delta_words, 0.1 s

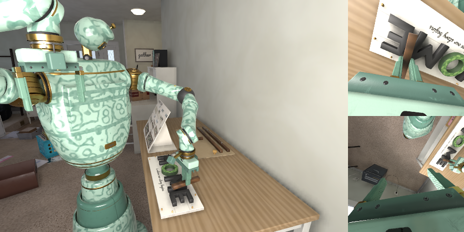R -294 89 435, 0 100 -1, 59 1 81, 110. L 50 483 648, 0 100 1, -45 -1 89, 17. Base. Camera 548, 0 29 96, 100 1 0

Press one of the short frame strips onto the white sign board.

R right 0 tipaway 0 L left 11 near 60 cw 7 close 17
